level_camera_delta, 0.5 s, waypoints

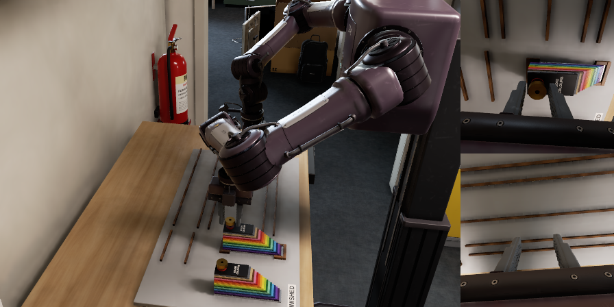R 81 739 1270, 0 100 0, 12 0 99, 48. L 22 785 995, 0 100 -1, 99 0 -17, 34. Base. Camera 1632, 1 50 86, 100 -3 0

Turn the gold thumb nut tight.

R500500500 L500500500499382501500 B500500500
